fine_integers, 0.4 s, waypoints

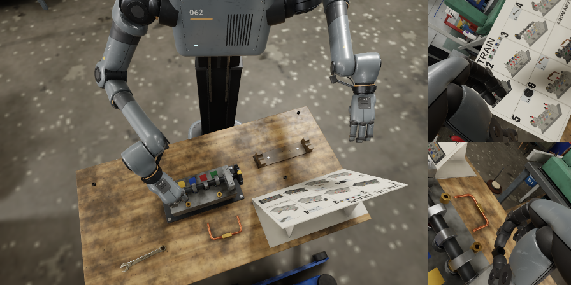R 514 -157 967, 1 1 -100, 72 70 1, 2, tips 17 33 107, 25 57 109, 6 45 63, -13 42 57. L 318 458 1054, 25 24 -94, -96 21 -20, 46, tips 17 -16 123, 26 -78 124, 6 -78 125, -15 -78 121. Base. Camera 720 -25 1819, -43 0 -90, 1 100 0
51362,-15674,96742,12210,28932,234,157,1718,3265,10748,2481,5671,10913,560,4473,6320,-1349,4213,5667,31797,45755,105412,-17781,21480,414,4592,1668,-1558,12330,2636,-7777,12450,560,-7822,12469,-1536,-7803,12118,0,0,0

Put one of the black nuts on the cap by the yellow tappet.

53278,-17518,95459,12185,28907,205,0,1829,3715,10533,2486,5095,10620,560,4475,6311,-1326,4139,5694,31781,45759,105413,-17783,21480,419,4652,1674,-1550,12331,2634,-7734,12459,560,-7808,12465,-1529,-7817,12121,7,0,-1
